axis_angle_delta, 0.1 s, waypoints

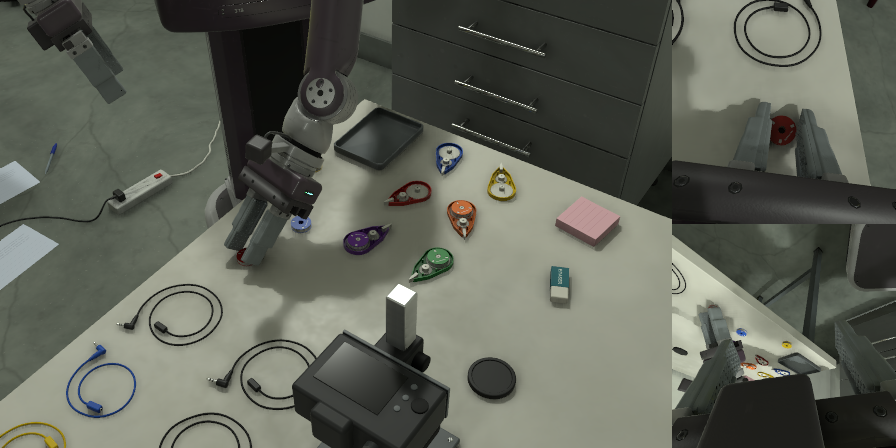R 352 -312 170, 24 37 -90, -97 1 -26, 94. L 576 -196 21, 30 -64 -71, -91 -42 -1, 27. Camera 1347 -279 777, -70 19 -69, 30 95 -4

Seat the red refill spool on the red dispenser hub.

right position: 0.0 0.1 0.0; rotation: -0.71 -0.70 -0.04 0.1
left position: -0.1 0.0 0.7; rotation: -0.68 -0.37 0.63 0.8; gripper: 0.0
